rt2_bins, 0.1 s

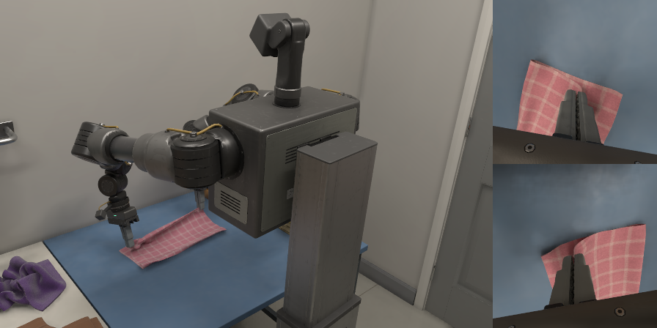R 557 -135 856, -23 6 -97, -97 -12 22, 2. L 518 190 850, -32 -3 -95, 94 10 -32, 2. Base. Camera -690 844 1755, 65 -63 -41, -68 -73 4

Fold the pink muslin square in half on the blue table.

0 131 127 123 129 127 129 249 131 127 124 129 131 130 255 128 128 128
